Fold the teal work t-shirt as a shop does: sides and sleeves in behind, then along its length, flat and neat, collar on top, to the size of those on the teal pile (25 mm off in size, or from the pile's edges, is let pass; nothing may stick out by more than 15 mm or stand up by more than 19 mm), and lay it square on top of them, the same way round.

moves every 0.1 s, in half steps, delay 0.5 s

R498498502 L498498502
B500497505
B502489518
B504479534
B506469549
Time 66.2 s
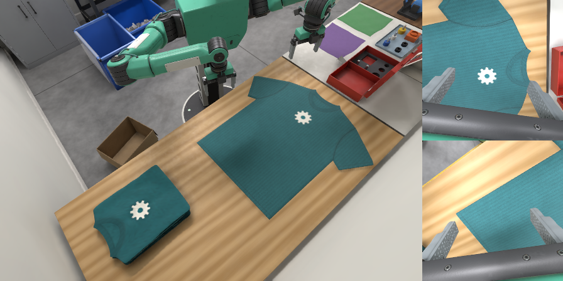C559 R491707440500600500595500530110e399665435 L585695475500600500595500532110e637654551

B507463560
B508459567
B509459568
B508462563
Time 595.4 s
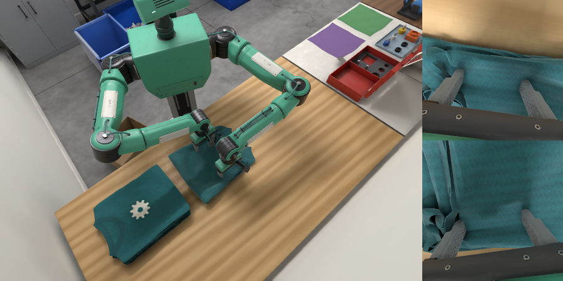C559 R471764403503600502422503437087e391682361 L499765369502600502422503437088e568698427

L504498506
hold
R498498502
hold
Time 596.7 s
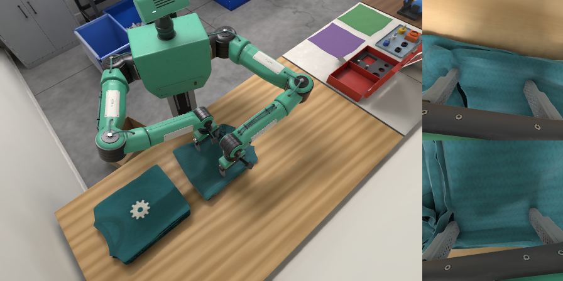C559 R474763406503600502422504437098e395683362 L503764372503600503422504438098e571698430

R506462508494500504463 L508458508494500504462
R511462515492500504500 L511460513494500504500
R517464519492500504500 L515462519494500504500
R521466523494502504500 L519462523492500504500
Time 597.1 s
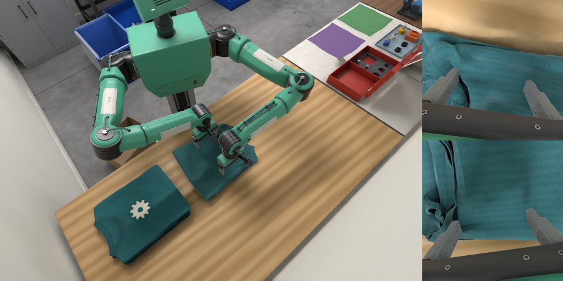C559 R473756405503600502422503437098e393678362 L502757371503600502422503437098e571694429

R524466527494502504500 L523464525492500504500
R524470529494500504500 L524470527494500502500
R522476529494500504500 L522474527496500502500
R519482523496500502500 L517480523498500502500
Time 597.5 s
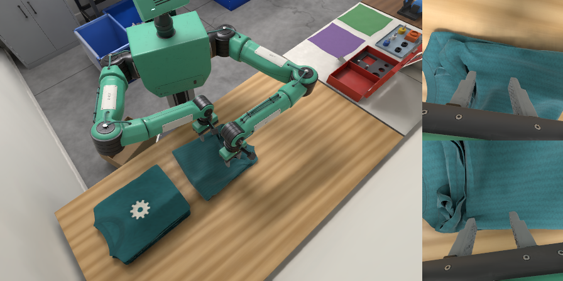C559 R475748407501600497422498437050e396672363 L504749373501600497422499437050e574690432

R513486517 L511486517498500502500
R505492510498500500500 L504494508
hold
hold
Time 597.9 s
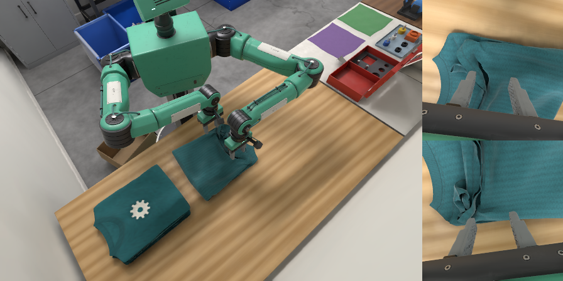C559 R480742413497600492422493438050e406666366 L509742378498600492422493437050e580688441

hold
hold
R497502488504500498462 L494502494502500498462
R496508472506500494500 L491506483506500494500
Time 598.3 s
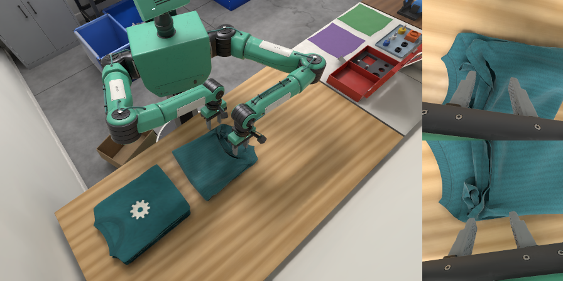C559 R483740416497599490422491438050e411664369 L511740381497599490423491437050e584687446

R491514453510498493500 L484516471510500493500
R491522443513498491500 L480524465513500491500
R493532444515500487500 L484534465515500487500e457504441
R495540452517500485500 L488542469517500485500e453502441
R498546470517498487500 L491548481515500487500
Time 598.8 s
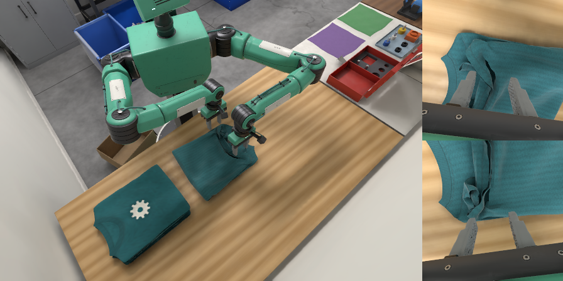C559 R483740415497600491422492438037e410665368 L511740381497600491423492437050e583687445

R499550486513498489500e465550490 L494552494513500489500
R500552498506500492500e484540495 L500554502
R502552502e498532498 L502552502
R502544504500500500500 L502544504
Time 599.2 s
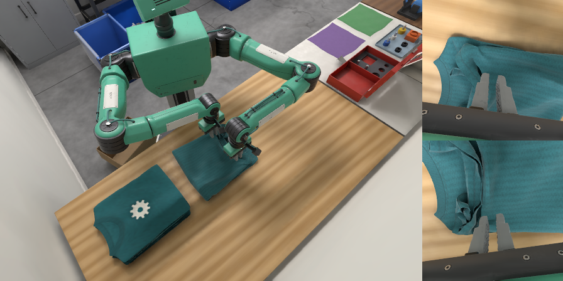C559 R482745404504600501422504437012e398673363 L508746373505600501422504437012e575688434

R502530504 L500530504
R500514502 L500514502
hold
hold
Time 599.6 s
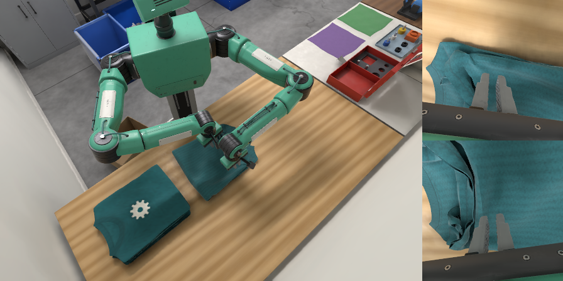C559 R482756399512599510424516437012e390683361 L507757371512599510423516438012e569691427

hold
hold
R500502502 L498500502
R500506502 L498506502
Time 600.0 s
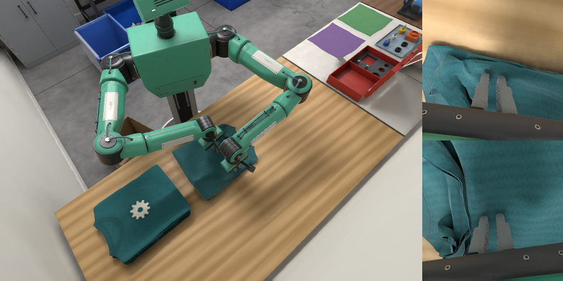C559 R482763399512599510424516438012e391687361 L508765371512599510423516438012e569695427

R500508502 L500512504
R498510502 L500514502
R498510502 L500512502
L500510504
R500506502
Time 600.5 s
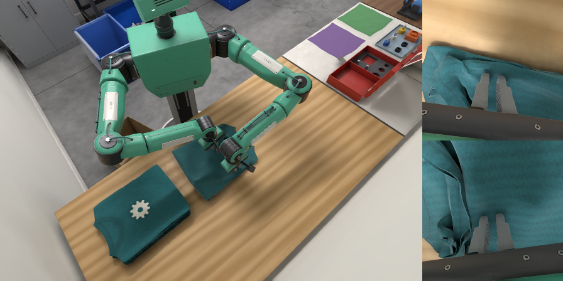C559 R482764399512599510424516438012e391688361 L508765371512599510423516438012e569695427

L500506502
hold
L500508504
R500508502
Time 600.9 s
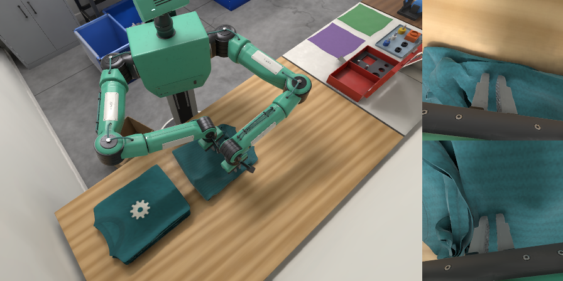C559 R482765399512599510424516437012e392688361 L508767371512599509423515438012e569696427

hold
R500506502
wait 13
R500508502500500500506 L502506504502500500506
R502506504 L504506504
R502506504500500498507 L506508506502500498512
R504506506 L506506508
R502506504502500500506 L508506508502500498518
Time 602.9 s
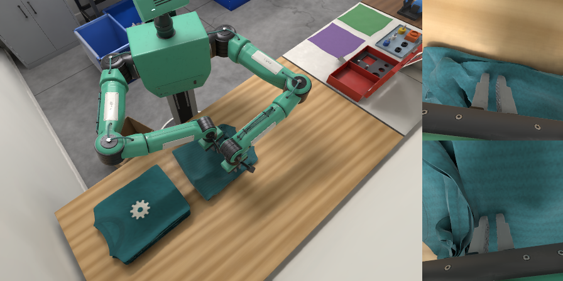C559 R482765399512599510424516437012e392688361 L508767371512599509423515438012e569696427

R504506506 L508506508
R504508506500500500507 L506506508500500500510
R504506506 L506508506
R502506504498500502506 L506508506500500502506
